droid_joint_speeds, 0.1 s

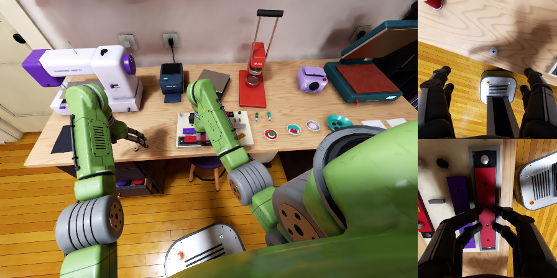R joints -5 -15 78 48 123 144 -33, 503 -164 44, 0 0 -100, -94 34 0, 15, tips 18 -15 146, 18 16 147, -18 16 147, -18 -18 147. L joints -6 -5 86 29 123 144 -141, 535 146 94, 0 0 -100, 0 -100 0, 126, tips 18 74 147, 18 -74 147, -18 -74 147, -18 74 147. Torso joints 601. Camera 99 -26 675, 51 -21 -84, -37 -93 0

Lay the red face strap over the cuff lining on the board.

[0.00, 0.01, -0.08, 0.05, 0.05, -0.06, 0.05, 0.99, 0.000, 0.000, 0.000, 0.000, 0.000, 0.000, 0.000, 0.000, 0.000, 0.000, 0.000, 0.000, 0.00, 0.00, 0.00, 0.00, 0.00, 0.00, 0.00, 0.00, 0.000, 0.000, 0.000, 0.000, 0.000, 0.000, 0.000, 0.000, 0.000, 0.000, 0.000, 0.000, 0.000]
